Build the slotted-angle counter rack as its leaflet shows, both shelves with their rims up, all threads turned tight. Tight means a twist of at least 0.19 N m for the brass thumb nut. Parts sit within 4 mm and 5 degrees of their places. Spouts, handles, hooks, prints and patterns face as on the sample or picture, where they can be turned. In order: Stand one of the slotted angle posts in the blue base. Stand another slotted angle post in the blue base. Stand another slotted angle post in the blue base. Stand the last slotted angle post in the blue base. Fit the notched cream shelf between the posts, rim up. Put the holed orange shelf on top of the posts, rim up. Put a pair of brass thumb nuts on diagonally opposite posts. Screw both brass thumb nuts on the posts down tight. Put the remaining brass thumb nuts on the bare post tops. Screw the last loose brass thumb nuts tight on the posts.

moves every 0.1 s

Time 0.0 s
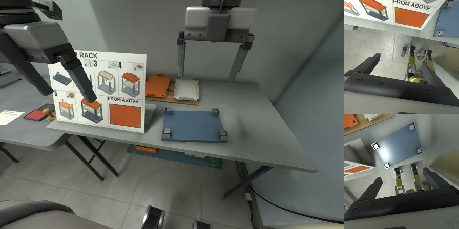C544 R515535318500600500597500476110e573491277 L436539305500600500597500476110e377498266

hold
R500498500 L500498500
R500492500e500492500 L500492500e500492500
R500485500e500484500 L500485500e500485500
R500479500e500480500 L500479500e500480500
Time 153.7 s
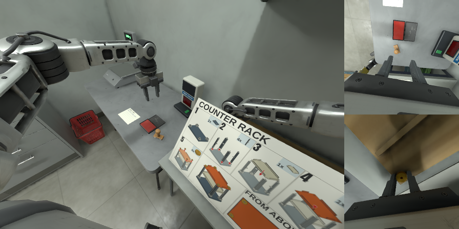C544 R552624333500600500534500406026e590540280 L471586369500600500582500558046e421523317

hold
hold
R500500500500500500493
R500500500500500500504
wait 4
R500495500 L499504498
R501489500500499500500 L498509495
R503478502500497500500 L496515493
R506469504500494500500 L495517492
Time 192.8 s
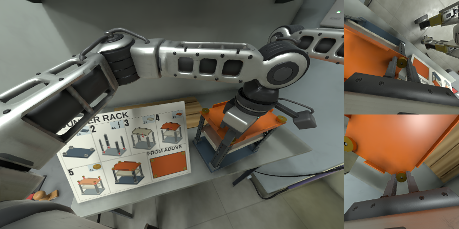C544 R577574348500600500411500545025e591516277 L537574298500600500415500447025e466523315

R499500500500552500500 L500499499500553500500e500500500
R499500500500553500500 L500499500500553500500
R499500500500553500500 L500499500500553500500
R500500500500553501500 L500499500500552500500
R499500500500553501500 L500499499500552500500
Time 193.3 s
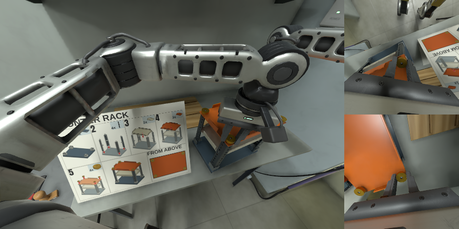C544 R577574348500600500489500599025e591514278 L537574298500600500409500542025e467525315

R500500500500553500500e497493500 L500499499500553500500e501501500
R499500500500552500500 L500499500500553500500
R500499500500551500500 L500499500500551500500
R500499500500543500500 L500499500500543500500
R500499500500532500500 L499499500500532500500
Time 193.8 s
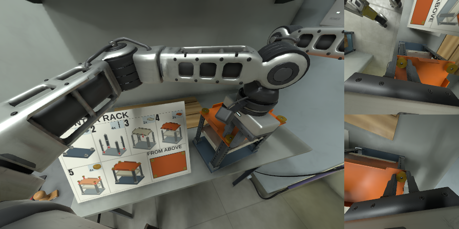C544 R577574348500600500569500572025e589512277 L537574298500600500474500597025e467526315

R500499500500517500500 L499499500500518500500
R500499500500506500500
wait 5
L500498500
hold
hold
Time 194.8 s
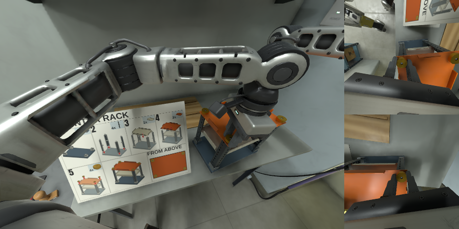C544 R577574348500600500583500555025e589511277 L537574298500600500496500600025e467527315

R500499500500487500512 L500498500500487500512e499496500
R500499500500473500500 L500498500500471500500
R500499500500460500500 L499499500500457500500
R500500500500450500500 L500501499499448500500e499497500
R500501500500446500500 L500501500499444500500
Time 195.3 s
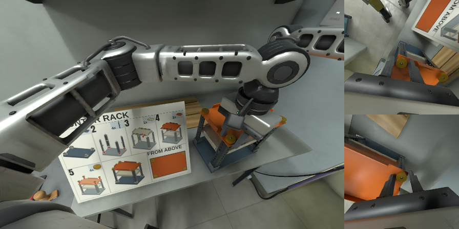C544 R577574348500600500540500592037e590513278 L537574298500600500441500580037e467525315

R500500500500446500500 L500500500500442500500
R500500500500446500500 L500500500500442500500e501494499
R500500500500445500500 L500500500500442500500
R500500500500445500500 L500500500500442500500
R500500500500446500500 L499500500500442500500
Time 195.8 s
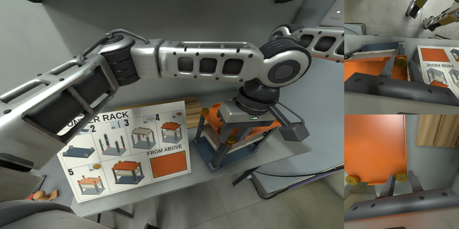C544 R577573348500600500442500581037e591515278 L537573298500600500401500484037e467523315

R500500500500446500500e501500499 L500500500500442500500e500495499
R500500500500445500500 L500500500499442500500
R500500500501445500500 L500500500499442500500
R500501500500445500500 L500500500500442500500e500494499
R500500500500445500500 L500500500500442500500
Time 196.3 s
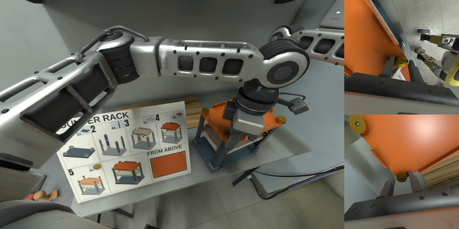C544 R577574348500600500400500502037e592517278 L537574298500600500459500409037e467521315

R500499500500446500500 L500500500500442500500
R500500500500446500500 L500500500500442500500e499493499
R500500500500445500500 L500500500500443500500
R500500500500445500500 L500500500499443500500
R500500500500446500500 L500500500500442500500e500491498
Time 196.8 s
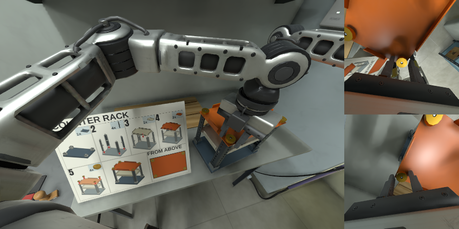C544 R577573348500600500457500410037e592519278 L537574298500600500570500429037e466518314

R501500500500446500500 L500500500500442500500
R500500500500445500500 L500500499500442500500
R500500500500445500500 L500500500500442499500
R500500500500446500500 L500500500500444499500e499491498
R500500500500446500500 L500500500500453500500
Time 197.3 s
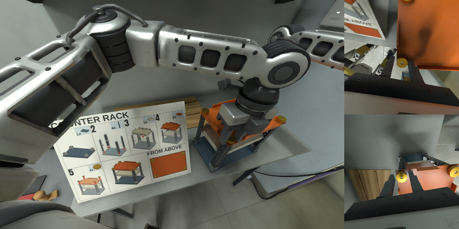C544 R577573348500600500555500416037e592520278 L537574298500600500596500529037e466513313

R500500500500447500500e500499499 L500499500500465500500
R500500500500456500500 L500500500500481500500
R500500500500467500500 L500500500500494500500
R500500500500481500500 L500500500
hold
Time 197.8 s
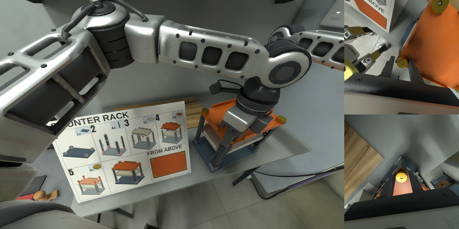C544 R577573348500600500596500473037e592520278 L537573298500600500581500559037e466512313

hold
hold
hold
R500501500
L500501500
hold
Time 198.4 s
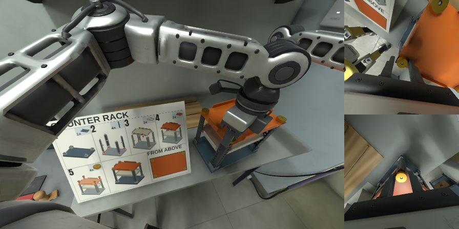C544 R577574348500600500596500473037e592520278 L537574298500600500581500559037e466512313

hold
hold
R500500500500512500485 L500500500500512500485
R500500500500526500500 L500500500500527500500
R500500500500538500500 L500500500500540500500e500504501
R500500500500546500500 L500500500500549500500
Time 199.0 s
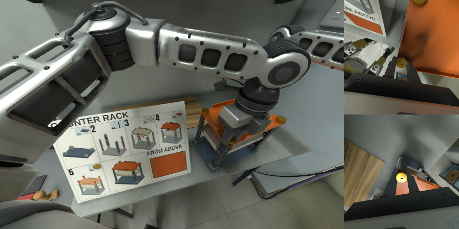C544 R577574348500600500581500442026e592520278 L537574298500600500597500526027e466513313

R500500500500550500494 L500500500500554500494
R500500500500551500500 L500500500500555500500
R500500500500552500500 L500500500500555500500e501505501
R500500500500552500500 L500500500500555500500
R500500500500551500500e499494499 L500500500500554500500
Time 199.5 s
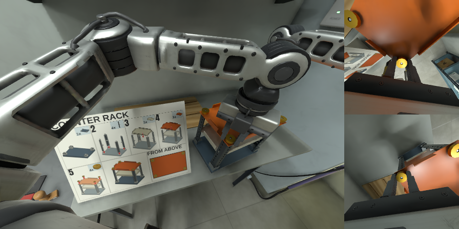C544 R577574348500600500498500400026e592519278 L537574298500600500572500431027e466517314

R500500500500551500500 L500500500500554500500
R500500500500552500500 L500500500500555500500
R500500500500552500500 L500500500500555501500e502504500
R500500500500551500500 L500500500500555501500
R500500500500551500500 L500500500500555500500
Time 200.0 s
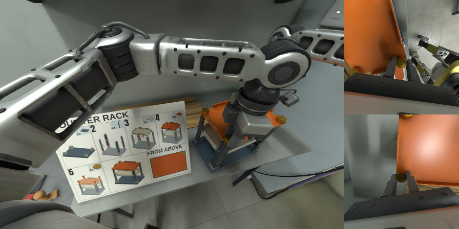C544 R577574348500600500416500445026e592517278 L537574298500600501477501403027e467520315

R500500501500552500500 L500500500499555500500
R500500501500552499500 L500500500499555500500e501501500
R500500500500551499500 L500500500500555500500
R500500500500551500500 L500500500500555500500
R500500500500552500500 L500500500500556500500
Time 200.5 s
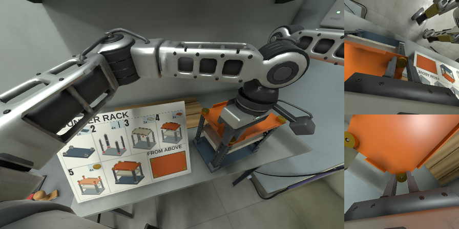C544 R577574348500600500408500538026e591516278 L537574298500600500405500469027e467523315

R500500500500552500500e498494500 L500500500500555500500
R500500500500552500500 L500500499500551500500
R500500500500552500500 L500500499500549500500
R500500500500550500504 L500500500501544500500e500501500
R500500500500546500500 L500500500501538500500
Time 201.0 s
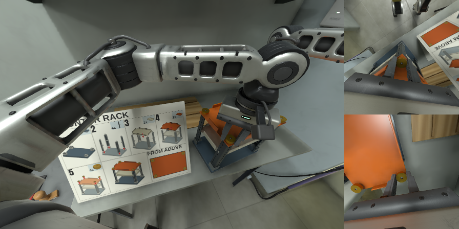C544 R577574348500600500478500598025e591514278 L537574298500600500418500558027e467525315

R500499500500540500500 L500500500500531500500
R500499500500536500500 L500500500500524500500
R500500500500530500500 L500500500500514500500
R500500500500523500500
R500500500500513500500
